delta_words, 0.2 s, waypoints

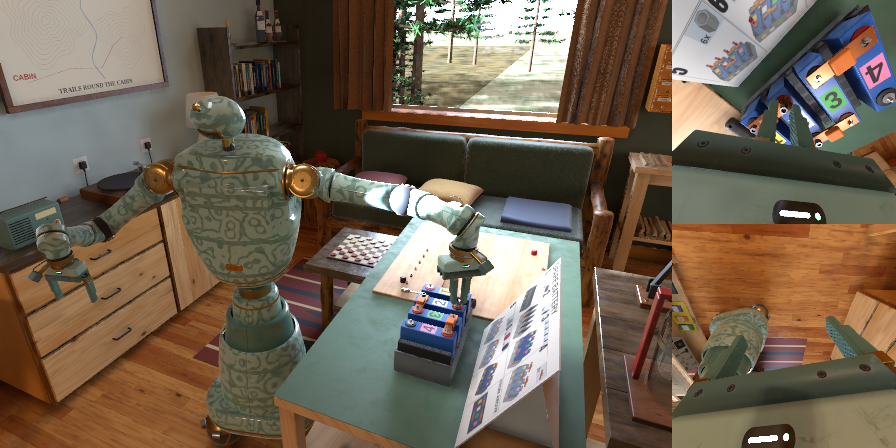R -814 754 1164, 1 100 9, -98 0 17, 110. L 300 653 968, 0 100 -1, -99 0 -17, 17. Base. Camera 802, -1 41 91, 100 2 0

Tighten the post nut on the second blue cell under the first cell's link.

R left 1 down 1 tipaway 0 L left 2 up 10 ccw 3 close 5 B500500500
